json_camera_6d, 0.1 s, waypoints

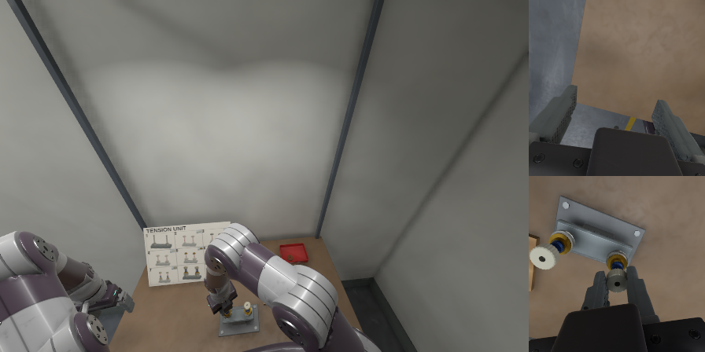R -151 516 691, 0 83 56, -79 34 -50, 25. L -516 463 603, 0 83 56, 97 -13 19, 94. Base. Camera 959, 0 -83 -56
{"right": {"position": [-0.151, 0.516, 0.691], "rotation": [0.609, 0.443, -0.658, -0.793, 0.344, -0.503], "gripper": 0.025}, "left": {"position": [-0.516, 0.463, 0.603], "rotation": [-0.226, -0.544, 0.808, 0.974, -0.126, 0.187], "gripper": 0.094}, "base": [0.000, 0.000, 0.000]}

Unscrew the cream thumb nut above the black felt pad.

{"right": {"position": [-0.152, 0.518, 0.691], "rotation": [0.639, 0.429, -0.638, -0.769, 0.361, -0.528], "gripper": 0.016}, "left": {"position": [-0.516, 0.463, 0.603], "rotation": [-0.226, -0.544, 0.808, 0.974, -0.126, 0.187], "gripper": 0.094}, "base": [0.000, 0.000, 0.000]}
